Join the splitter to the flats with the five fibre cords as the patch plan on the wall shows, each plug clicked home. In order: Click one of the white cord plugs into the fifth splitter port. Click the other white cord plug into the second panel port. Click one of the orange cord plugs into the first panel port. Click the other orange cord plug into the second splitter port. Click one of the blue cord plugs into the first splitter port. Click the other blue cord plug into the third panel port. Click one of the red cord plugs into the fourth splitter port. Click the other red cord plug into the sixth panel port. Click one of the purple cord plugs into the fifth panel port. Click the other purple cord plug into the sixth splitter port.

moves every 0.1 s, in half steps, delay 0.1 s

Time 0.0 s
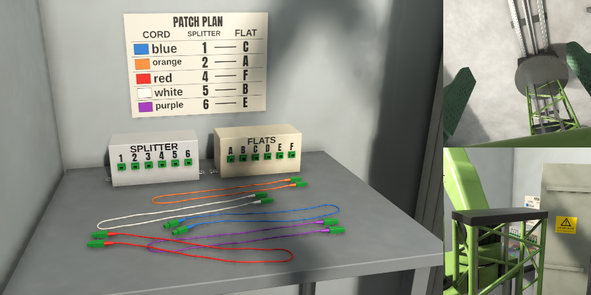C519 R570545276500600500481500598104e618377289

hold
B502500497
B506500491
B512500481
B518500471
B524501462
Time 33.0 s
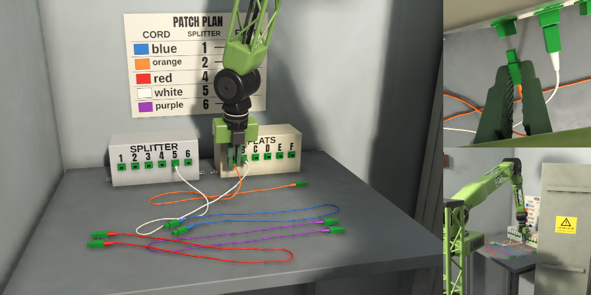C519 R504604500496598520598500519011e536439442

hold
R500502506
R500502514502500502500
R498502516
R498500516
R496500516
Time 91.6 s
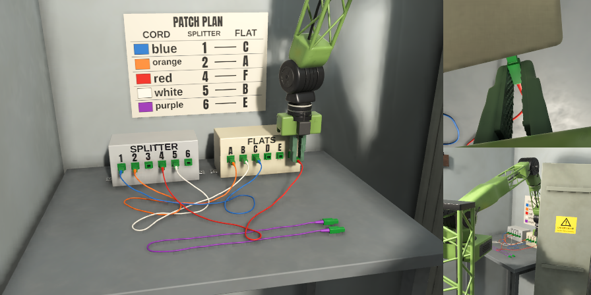C519 R548604508500600500598500519011e575441456

R496502512
R498500514
R498500516
R496502520
R494500522
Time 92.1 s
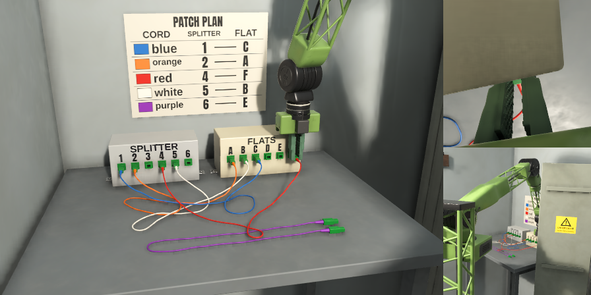C519 R548604511500600500598500519011e575442457

R494502522
R494502520
hold
R496502516
R498502510
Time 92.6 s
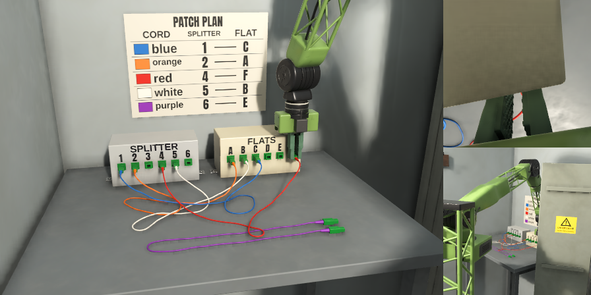C519 R547604512501600499598499519011e575444458

R498502504
R500502500
hold
R500500498
hold
hold
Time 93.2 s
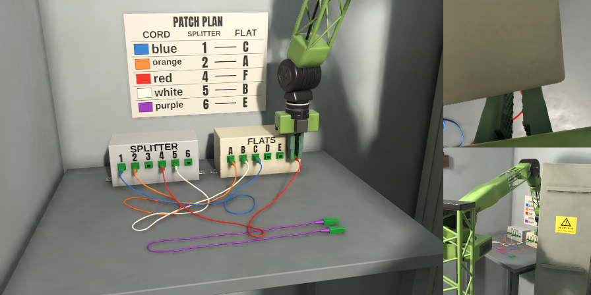C519 R547604512500600500598500519011e575443457

R500500500500500500515
hold
hold
hold
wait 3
R502482492
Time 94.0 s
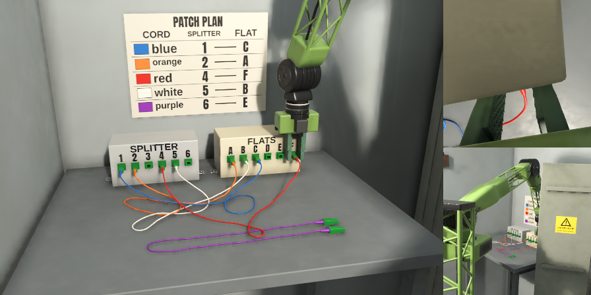C519 R547604512500600500598500519026e575443457

R504462482500504500500
R503456464500516500500
R503466448500526500500
R503484442500532500500
R503496442500536500500
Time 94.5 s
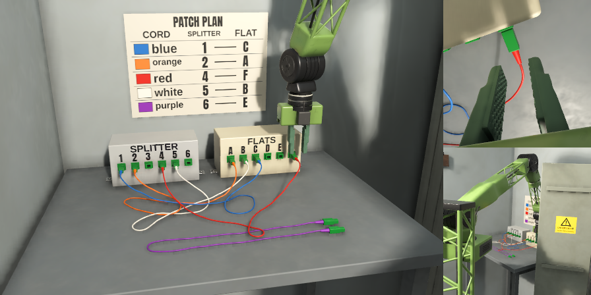C519 R548596505500600501600500508026e575433452

R503504448500538500500
R503504448500536500500
R503504446498536500500
R501504444498536500500
R503506446500536500500
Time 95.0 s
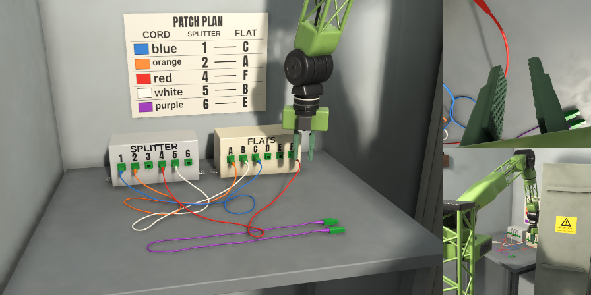C519 R549596490500600501596500474026e573428447

R503504446500538500500
R503504446500538500500
R501504446500536500500
R501504446498536500500
R503504446498536500500
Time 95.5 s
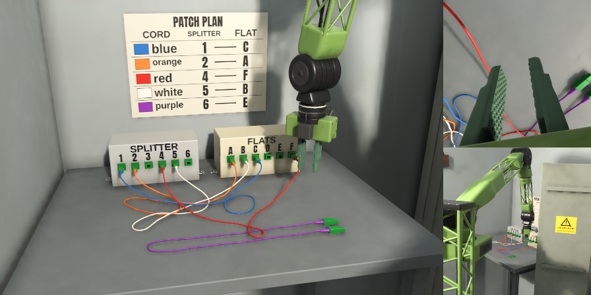C519 R549597475500600501582500442026e569425443

R505504446500536500500
R503504446500536500500
R501504446500536500500
R501506446500536500500
R503504446500538500500
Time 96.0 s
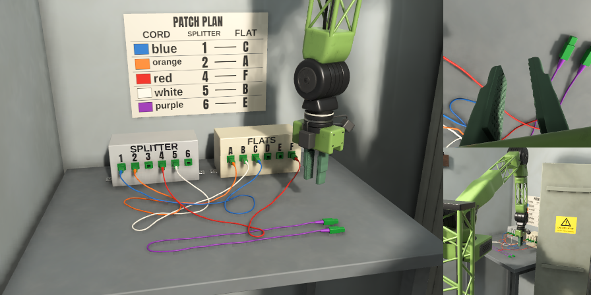C519 R550599460500600501557500418026e564423438

R503504448500536500500
R501504454498532500500
R501504460498528500500
R501502468500522500500
R501500476500516500500
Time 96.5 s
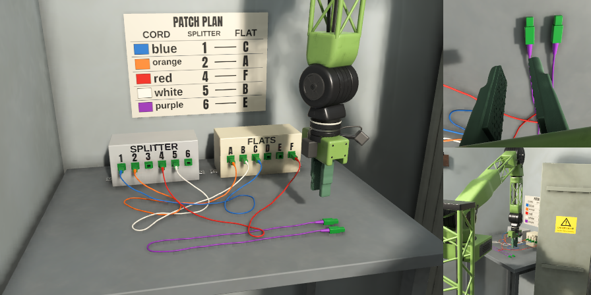C519 R550600447500600500528500404026e560422435

R500500488
R500502498
hold
hold
R508518502500506500500
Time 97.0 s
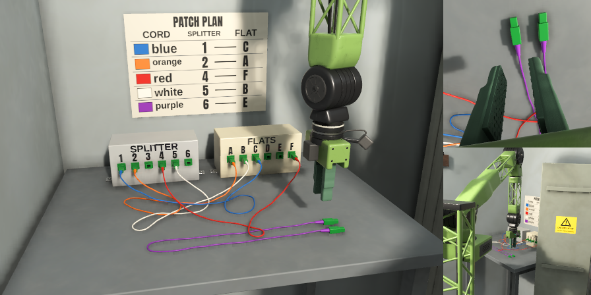C519 R551600444500600500522500402026e558422434

R516536502500512500500
R518548502500514500500
R514552500500512500500
R508548500500508500500
R504540502
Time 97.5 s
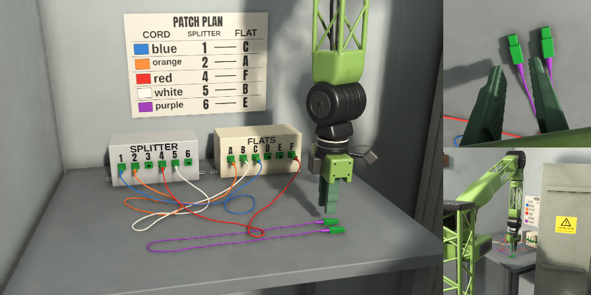C519 R554609444500600500513500401026e557431439

R500528500
R500522500
hold
R500502500
R500498500500500500474
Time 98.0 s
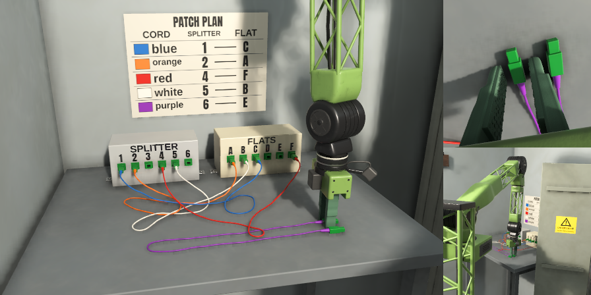C519 R554617444500600500511500401026e555438443

R500502500
hold
hold
hold
hold
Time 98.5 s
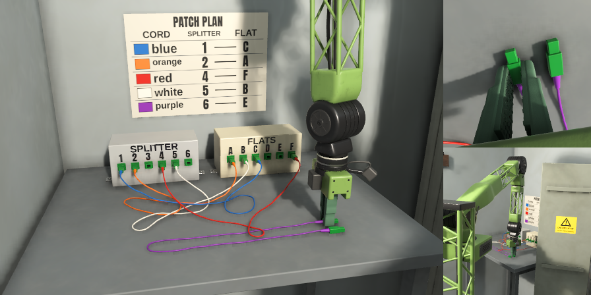C519 R554617444500600500511500401011e555438443

hold
hold
R500478500500494500500
R498454504500486500500
R496442514500476500500
R495448524500468500500
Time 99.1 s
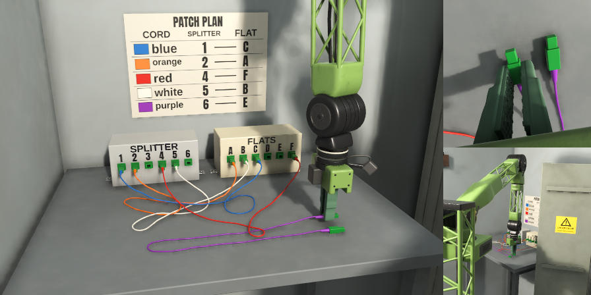C519 R554612445500600500516500401011e557433441

R491460534500464500500
R489472540500462500500
R489484544500462500500
R489490548500464500500
R487492548500464500500
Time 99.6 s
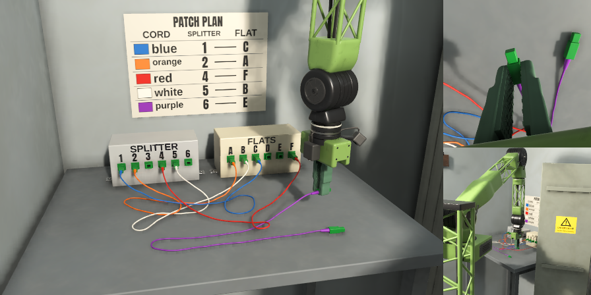C519 R552602454500600500548500412011e562425439

R487494548500462500500
R487496548500462500500
R487494548500462500500
R487494548500462500500
R487494548500462502500
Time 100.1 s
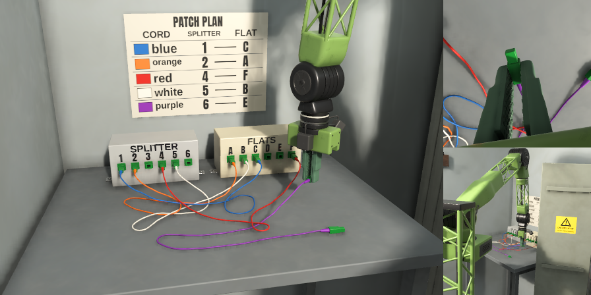C519 R548600467500600500575500434011e565426441

R487494548502464502500
R487494548502464500500
R487494548500462500500
R489494548500462500500
R489492548500462500500
